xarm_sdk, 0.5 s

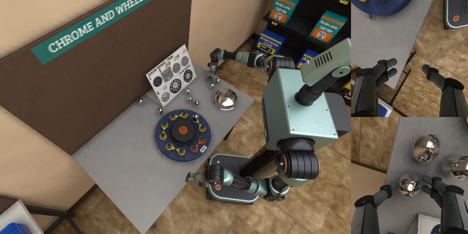R 326 -666 32, 0 0 -100, 21 98 0, 52, tips 0 -35 145, 12 34 146, -12 34 146. L 413 250 162, 34 0 -94, -91 25 -33, 52, tips 0 35 146, 12 -34 146, -12 -34 146. Base. Camera 493 492 1292, 6 -50 -87, -99 -12 0
right.set_servo_cartesian([326.4, -666.4, 32.2, 179.8, 0.1, 168.1])
right.set_gripper_position(351)
right.move_thumb(0.0, -35.1, 145.2)
right.move_index(11.5, 34.2, 146.4)
right.move_middle(-11.5, 34.1, 146.4)
left.set_servo_cartesian([413.3, 250.1, 161.5, -160.5, 5.2, -103.6])
left.set_gripper_position(351)
left.move_thumb(0.0, 35.0, 145.7)
left.move_index(11.5, -34.0, 146.5)
left.move_middle(-11.5, -34.4, 146.4)
base.move(0.0, 0.0, 0.0)

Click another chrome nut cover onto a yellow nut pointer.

right.set_servo_cartesian([325.9, -667.0, 29.4, 179.9, 0.2, 168.1])
right.set_gripper_position(259)
right.move_thumb(0.0, -29.9, 145.9)
right.move_index(11.5, 25.3, 146.2)
right.move_middle(-11.5, 30.3, 147.0)
left.set_servo_cartesian([413.0, 250.0, 161.7, -160.4, 5.2, -103.6])
left.set_gripper_position(355)
left.move_thumb(0.0, 34.4, 145.7)
left.move_index(11.5, -34.4, 146.5)
left.move_middle(-11.5, -34.3, 146.4)
base.move(0.0, -0.2, 0.0)
